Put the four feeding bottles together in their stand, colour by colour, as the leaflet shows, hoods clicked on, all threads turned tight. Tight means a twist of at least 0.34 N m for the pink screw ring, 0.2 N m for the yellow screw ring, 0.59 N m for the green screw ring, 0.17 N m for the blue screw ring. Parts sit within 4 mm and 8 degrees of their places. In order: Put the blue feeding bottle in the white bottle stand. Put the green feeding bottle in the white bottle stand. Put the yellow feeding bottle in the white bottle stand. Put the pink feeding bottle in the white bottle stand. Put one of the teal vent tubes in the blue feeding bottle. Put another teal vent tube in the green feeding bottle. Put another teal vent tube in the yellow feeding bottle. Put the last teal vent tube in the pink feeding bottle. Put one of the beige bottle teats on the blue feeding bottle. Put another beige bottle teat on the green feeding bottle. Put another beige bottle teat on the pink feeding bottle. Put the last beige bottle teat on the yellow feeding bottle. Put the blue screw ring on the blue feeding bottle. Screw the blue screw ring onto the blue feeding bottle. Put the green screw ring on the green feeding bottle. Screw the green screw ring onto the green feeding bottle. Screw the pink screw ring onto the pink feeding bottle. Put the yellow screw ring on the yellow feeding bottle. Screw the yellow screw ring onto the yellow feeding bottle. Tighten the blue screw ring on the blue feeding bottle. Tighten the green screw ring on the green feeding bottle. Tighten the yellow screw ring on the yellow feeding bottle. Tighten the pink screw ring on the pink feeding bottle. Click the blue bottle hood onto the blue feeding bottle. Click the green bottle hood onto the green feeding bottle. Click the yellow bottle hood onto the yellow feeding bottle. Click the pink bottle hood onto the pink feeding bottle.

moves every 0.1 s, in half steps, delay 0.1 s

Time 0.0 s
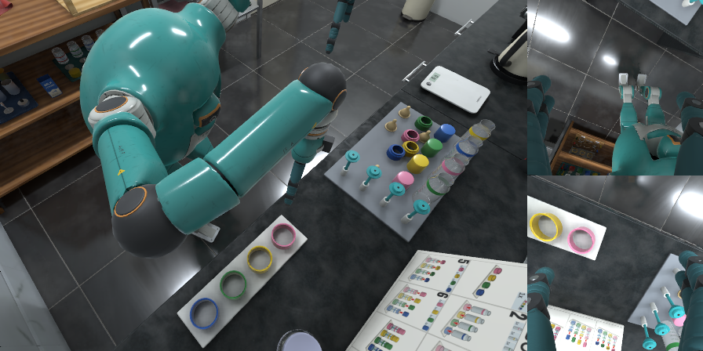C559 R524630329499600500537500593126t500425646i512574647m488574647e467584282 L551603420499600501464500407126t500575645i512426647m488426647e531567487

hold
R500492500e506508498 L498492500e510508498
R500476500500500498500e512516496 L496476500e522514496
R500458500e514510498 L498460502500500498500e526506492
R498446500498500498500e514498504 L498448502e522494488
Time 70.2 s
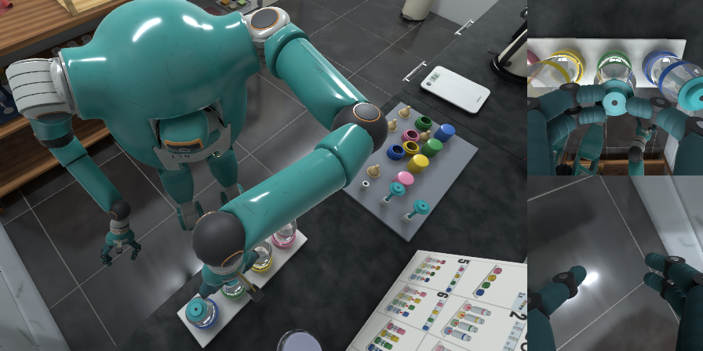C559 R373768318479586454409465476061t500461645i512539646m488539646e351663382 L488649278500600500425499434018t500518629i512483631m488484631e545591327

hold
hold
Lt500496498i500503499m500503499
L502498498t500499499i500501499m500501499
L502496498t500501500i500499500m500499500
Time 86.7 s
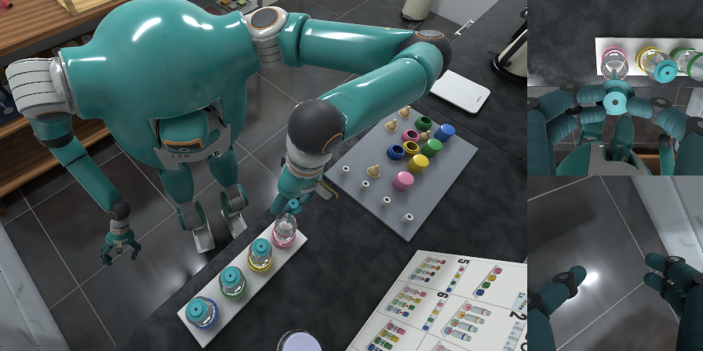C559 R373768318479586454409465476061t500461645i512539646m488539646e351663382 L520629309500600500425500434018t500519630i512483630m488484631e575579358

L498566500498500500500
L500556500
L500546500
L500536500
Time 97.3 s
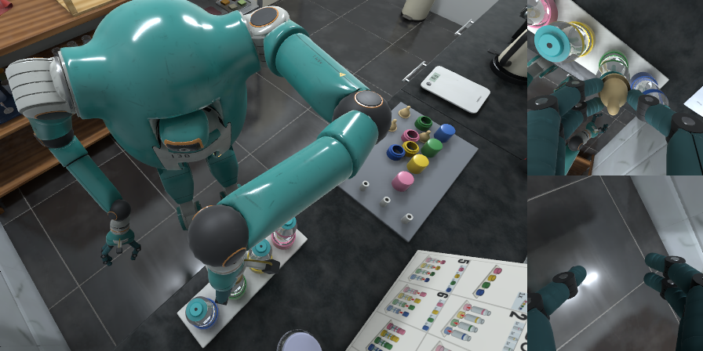C559 R373768318479586454409465476061t500461645i512539646m488539646e351663382 L487639274500600501478501402023t500520646i512480647m488481647e540585325

L440500451
L464498470
L486500486
hold
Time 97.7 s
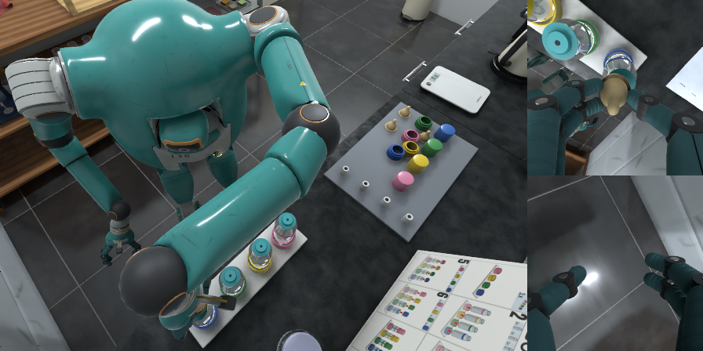C559 R373768318479586454409465476061t500461645i512539646m488539646e351663382 L472639263500600501478501402023t500520646i512480647m488481647e520585319

L502500498
hold
hold
hold
L500514496
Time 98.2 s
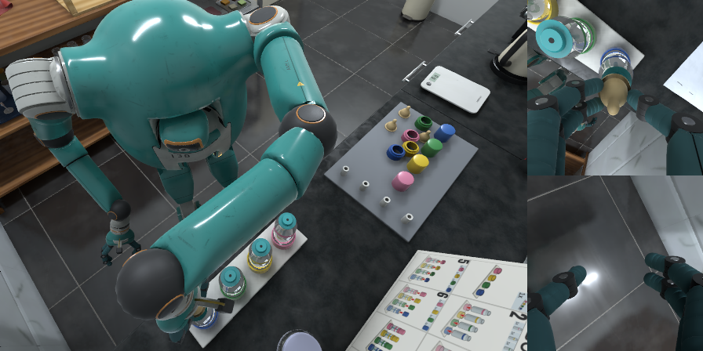C559 R373768318479586454409465476061t500461645i512539646m488539646e351663382 L473639263500600500478500402023t500520646i512480647m488481647e521585319

L500530494502500502500
L500532496
L500526500
L500514500
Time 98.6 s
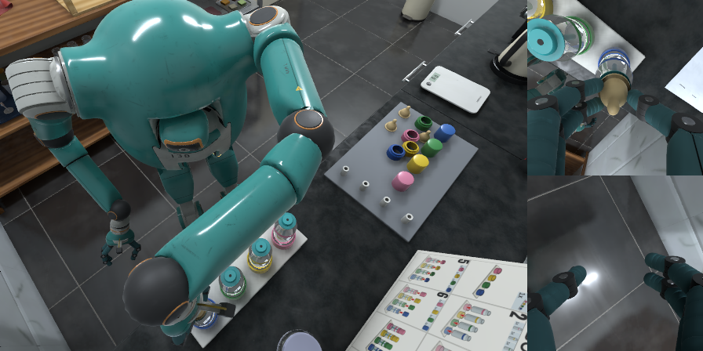C559 R373768318479586454409465476061t500461645i512539646m488539646e351663382 L473644262499600501478501402023t500520646i512480647m488481647e520588319

hold
L500506500
hold
Lt500496499i500503499m500503499
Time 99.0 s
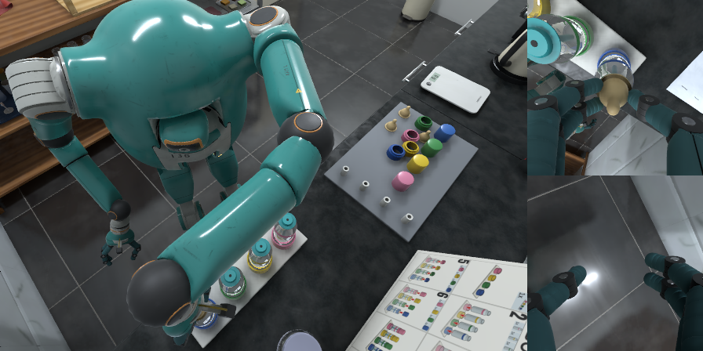C559 R373768318479586454409465476061t500461645i512539646m488539646e351663382 L473645262499600501478501402024t500521646i512479647m488481647e520589319

L500500500t500499500i500501500m500501500
Lt500501500i500499500m500499500
L500498500t500502500i500498500m500498500
L500494500t500503500i500497500m500496500
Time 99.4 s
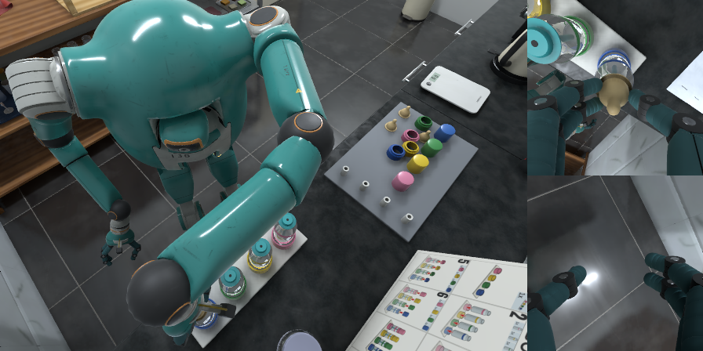C559 R373768318479586454409465476061t500461645i512539646m488539646e351663382 L473645262499600501478501402026t500522646i512479647m488480647e520589319

L500480500t500504500i500496500m500496500
L500464500t500505500i500494500m500493500
L506446506t500504499
L516442514i500498499m500497499
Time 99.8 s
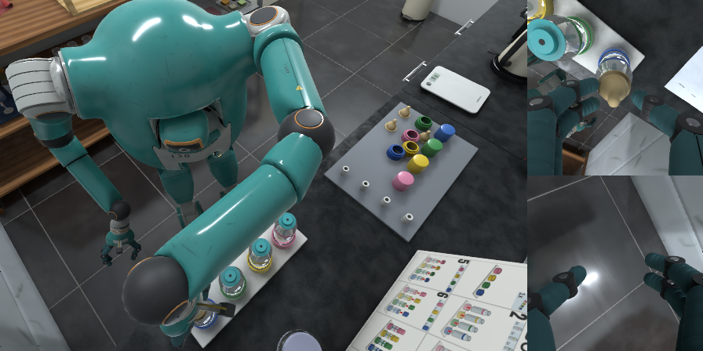C559 R373768318479586454409465476061t500461645i512539646m488539646e351663382 L473641262499600501478500402035t500527646i512474647m488475647e520587319

L538460536
L563488561
L585506579
L595512589
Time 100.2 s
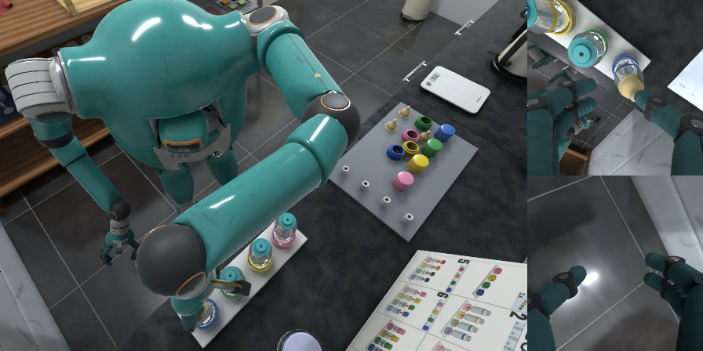C559 R373768318479586454409465476061t500461645i512539646m488539646e351663382 L480633270499600500478500402040t500529645i512472646m488472646e533582323

L597514593
L597516593e611500575
L597518595
L597516595
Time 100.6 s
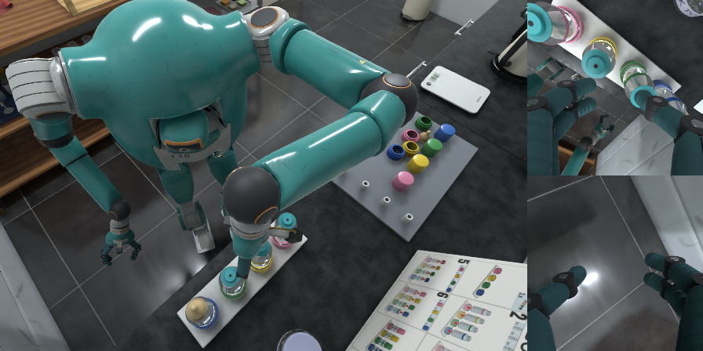C559 R373768318479586454409465476061t500461645i512539646m488539646e351663382 L501636290499600500478500402040t500529645i512472646m488472646e559583337

L599514593
L599516593
L597516593
L597516593500500498500
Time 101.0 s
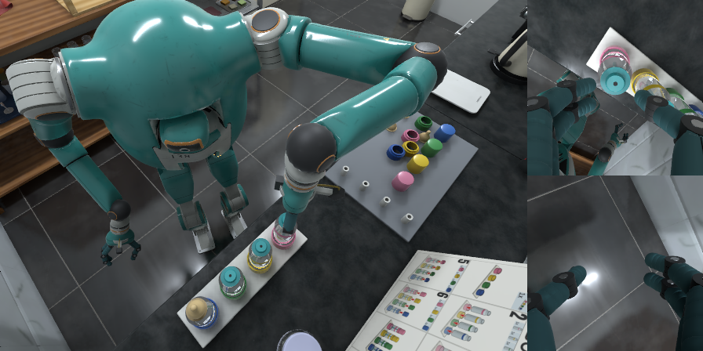C559 R373768318479586454409465476061t500461645i512539646m488539646e351663382 L525639314499600501478500402040t500529645i512472646m488472646e582584368

L599516593e539480646
L599516593e523472652
L597516593
L597516593
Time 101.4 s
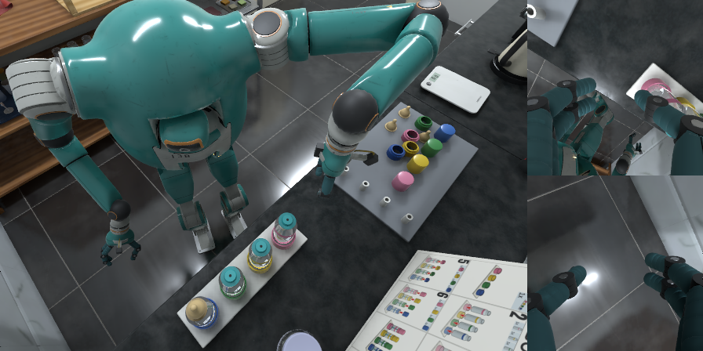C559 R373768318479586454409465476061t500461645i512539646m488539646e351663382 L543642333499600500478500402040t500529645i512472646m488472646e587580393

L597514593500500498500
L599514593
L599514595
L599514595e443464595
